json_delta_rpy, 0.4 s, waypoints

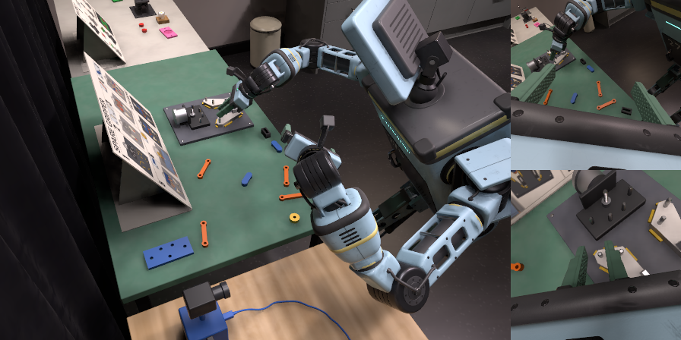R 595 -401 79, 68 -21 -70, -30 -95 0, 26. L 465 87 320, -27 -88 -39, -80 43 -41, 110. Base. Camera 767 759 938, -18 -69 -70, -97 24 1

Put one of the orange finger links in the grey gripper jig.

{"right": {"position": {"x": 18.9, "y": 73.2, "z": 8.5}, "rotation": {"roll": 0.1, "pitch": -0.4, "yaw": 26.9}}, "left": {"position": {"x": 0.2, "y": 0.0, "z": -0.1}}}
